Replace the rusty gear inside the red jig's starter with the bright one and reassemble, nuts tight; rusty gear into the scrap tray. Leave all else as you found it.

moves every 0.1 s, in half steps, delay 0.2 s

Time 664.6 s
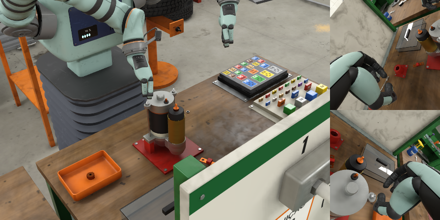C537 R484653459500600500527500404006t514526591i515552591m505537562e425565453 L540635494501600497499503600006t514474591i515448592m505463562e559616585

Le500502498
hold
hold
hold
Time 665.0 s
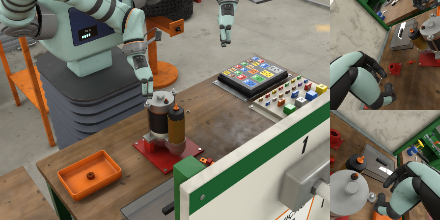C537 R484653459500600500527500404006t514526591i515552591m505537562e425565453 L540635495500600500502500600006t514474591i515448592m505463562e559616585

hold
R489494494500492500500 L493506493500502500500t500502500i499498500
R481490484500482500500 L491518484500506500500t500506500i499494499
R468484467500468500500 L490534470500510500500
R454480455500454500500 L486552455500514500500
R440478440500440500500 L482566444500516498500i500498500
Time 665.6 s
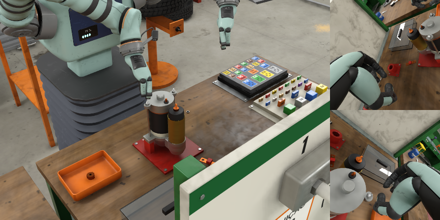C537 R482652457500600500536500407006t514526591i515552591m505537562e416567447 L539638493500600500505500600010t514477590i514444592m505463562e559620582

R431476432502432500500 L481574439500518498500
R430476432500428500500e333550476 L479576437500518500500
R431476432498428500500 L481576439500518500500
R438476439498434500500 L483578440498518500500
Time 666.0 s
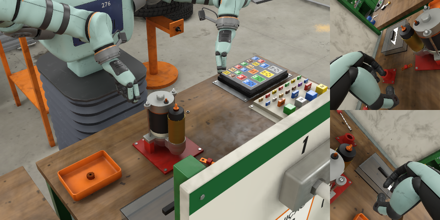C537 R469648443500600501574501433006t514526591i515552591m505537562e382576437 L536654480500600501518500598014t514480591i514441591m505463562e558632569

R449478448500444500500 L485578440498518500500
R464482463498460500500 L485578438498520500500
R480488478498474500500 L487578439498520498500e459552437
R490494490 L487578439498518498500
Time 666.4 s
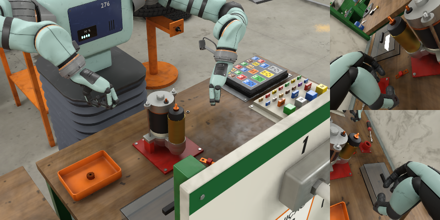C537 R457643430501600501596500472006t514526591i515552591m505537562e362583440 L532671467499600501532499595015t514480591i514441591m505463562e552644556

R496496499500496502500 L485578440498518500500
L486570446498516500500
L489558453498514500500
L492540466498510498500
